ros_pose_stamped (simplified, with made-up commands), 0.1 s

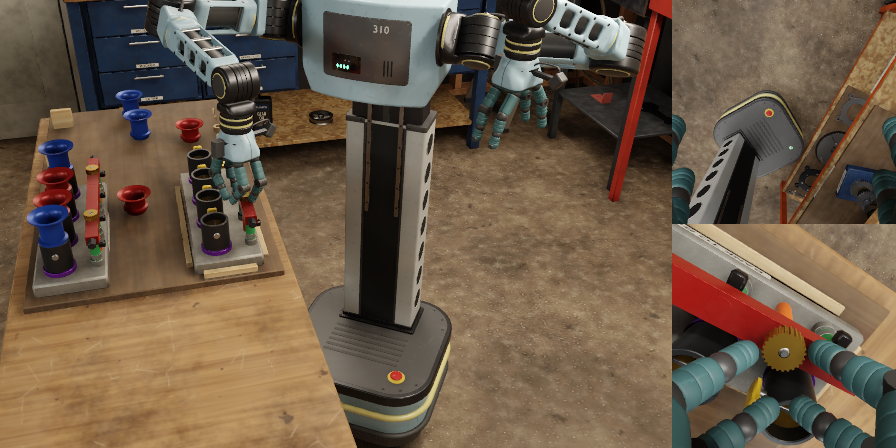R 515 -116 982, 7 -3 -100, 40 92 0, 28, tips 19 -22 130, 19 22 131, -19 11 127, -19 -11 127. L 355 353 1132, 0 0 -100, 87 -50 0, 112, tips 19 66 131, 19 -66 131, -19 -66 131, -19 66 131. Base. Camera 1593 489 1702, -79 -30 -54, -36 93 1
right_pose: {position: {x: 0.5151, y: -0.1160, z: 0.9824}, orientation: {x: 0.202, y: 0.979, z: -0.006, w: 0.035}}
right_gripper: {position: 0.0280}
right_thumb: {thumb_x: 0.0187, thumb_y: -0.0223, thumb_z: 0.1303}
right_index: {index_x: 0.0186, index_y: 0.0220, index_z: 0.1309}
right_middle: {middle_x: -0.0186, middle_y: 0.0108, middle_z: 0.1269}
right_ring: {ring_x: -0.0186, ring_y: -0.0106, ring_z: 0.1266}
left_pose: {position: {x: 0.3551, y: 0.3534, z: 1.1324}, orientation: {x: 0.866, y: 0.501, z: 0.000, w: 0.002}}
left_gripper: {position: 0.1117}
left_thumb: {thumb_x: 0.0186, thumb_y: 0.0661, thumb_z: 0.1310}
left_index: {index_x: 0.0186, index_y: -0.0661, index_z: 0.1311}
left_middle: {middle_x: -0.0186, middle_y: -0.0661, middle_z: 0.1310}
left_ring: {ring_x: -0.0186, ring_y: 0.0661, ring_z: 0.1310}
base: {forward: 0.0000, left: 0.0000, turn_left: 0.000}

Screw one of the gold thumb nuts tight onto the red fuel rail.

right_pose: {position: {x: 0.5164, y: -0.1113, z: 0.9840}, orientation: {x: 0.077, y: 0.996, z: -0.002, w: 0.035}}
right_gripper: {position: 0.0356}
right_thumb: {thumb_x: 0.0187, thumb_y: -0.0260, thumb_z: 0.1312}
right_index: {index_x: 0.0186, index_y: 0.0250, index_z: 0.1309}
right_middle: {middle_x: -0.0186, middle_y: 0.0238, middle_z: 0.1309}
right_ring: {ring_x: -0.0186, ring_y: -0.0236, ring_z: 0.1306}
left_pose: {position: {x: 0.3552, y: 0.3533, z: 1.1322}, orientation: {x: 0.866, y: 0.501, z: 0.000, w: 0.001}}
base: {forward: 0.0001, left: 0.0002, turn_left: 0.000}
